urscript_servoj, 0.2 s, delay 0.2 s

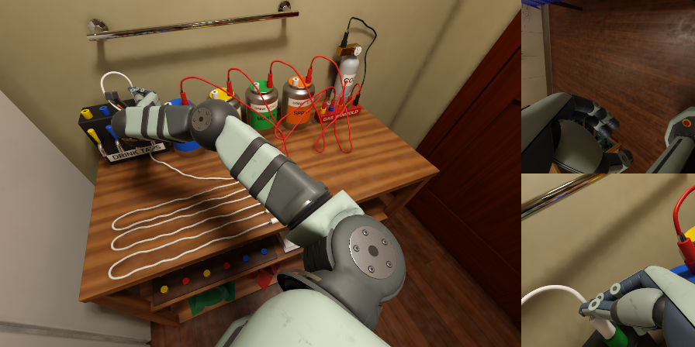R joints 105 11 47 50 49 49 75, 777 -288 238, 100 -1 -5, -1 -100 -3, 1, tips 29 33 105, 23 45 106, 0 49 107, -8 36 49. L joints 156 -2 -75 121 11 -70 42, 123 452 243, -6 -59 -81, 75 -55 35, 27, tips 13 -20 104, 20 -59 105, 5 -59 106, -8 -34 55. Torso joints 594. Base. Head -51 50. Camera 95 -58 584, 41 -50 -76, -77 -64 0
servoj([1.8347, 0.1983, 0.8193, 0.8782, 0.8609, 0.8471, 1.3169]) # right
rq_move(251) # right
set_thumb([0.029, 0.033, 0.105]) # right
set_index([0.023, 0.045, 0.106]) # right
set_middle([0.000, 0.049, 0.107]) # right
set_ring([-0.008, 0.036, 0.049]) # right
servoj([2.7267, -0.0415, -1.3038, 2.1164, 0.1886, -1.2204, 0.7397]) # left
rq_move(170) # left
set_thumb([0.013, -0.020, 0.104]) # left
set_index([0.020, -0.059, 0.105]) # left
set_middle([0.005, -0.059, 0.106]) # left
set_ring([-0.008, -0.034, 0.055]) # left
set_torso([0.594])
set_base([0.000, 0.000, 0.0000])
set_head([-0.8819, 0.8724])

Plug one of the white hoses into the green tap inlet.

servoj([1.8266, 0.1883, 0.8250, 0.8551, 0.8524, 0.8036, 1.2901]) # right
rq_move(255) # right
set_thumb([0.017, 0.066, 0.092]) # right
set_index([0.016, 0.029, 0.099]) # right
set_middle([0.004, 0.031, 0.099]) # right
set_ring([-0.008, 0.036, 0.048]) # right
servoj([2.7245, -0.0426, -1.2983, 2.1116, 0.1886, -1.2268, 0.7445]) # left
rq_move(169) # left
set_thumb([0.012, -0.019, 0.104]) # left
set_middle([0.006, -0.060, 0.105]) # left
set_base([0.000, 0.000, 0.0003])
